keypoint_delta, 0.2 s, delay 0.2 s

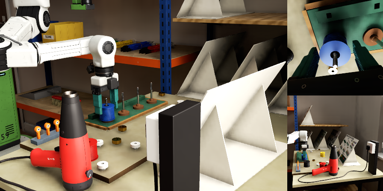R -146 407 1249, 0 100 0, 61 0 79, 72. Base. Camera 484, -1 28 96, 100 3 0

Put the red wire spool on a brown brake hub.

R498442481 B500500500
